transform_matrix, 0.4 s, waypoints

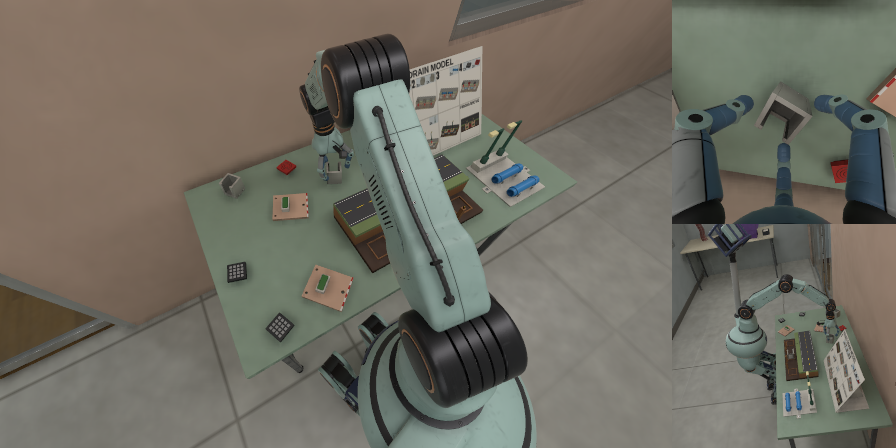R 508 -275 57, -9 -11 -99, 64 76 -14, 77, tips 0 -47 146, 40 23 147, -40 23 147. Base. Camera 27 162 704, 40 -37 -84, -68 -73 0
matrix: -0.765 0.638 -0.094 0.508 0.645 0.757 -0.109 -0.275 0.002 -0.144 -0.990 0.057; gripper: 0.077; thumb: 0.000 -0.047 0.146; index: 0.040 0.023 0.147; middle: -0.040 0.023 0.147
base: 0.000 0.000 0.000

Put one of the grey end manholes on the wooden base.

matrix: -0.765 0.638 -0.092 0.508 0.644 0.757 -0.109 -0.275 0.000 -0.143 -0.990 0.047; gripper: 0.078; index: 0.041 0.024 0.147
